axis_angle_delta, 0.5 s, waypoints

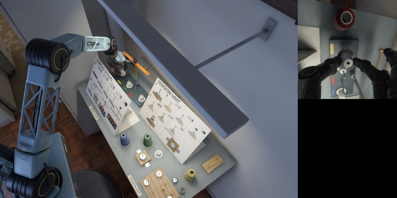R 644 560 936, 21 5 -98, 96 20 21, 22, tips 0 -25 176, 30 94 176, 0 21 178, -30 100 175. Base. Camera 419 -375 1982, 23 51 -83, 90 -44 -2

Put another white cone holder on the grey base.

position: 0.0 0.0 -0.7; rotation: -0.14 0.70 0.70 0.7; gripper: 0.8; thumb: 0.0 1.2 -0.4; index: 0.0 0.0 0.0; middle: 0.0 -1.8 -0.7; ring: 0.0 0.0 0.0
base: 0.0 0.0 0.0
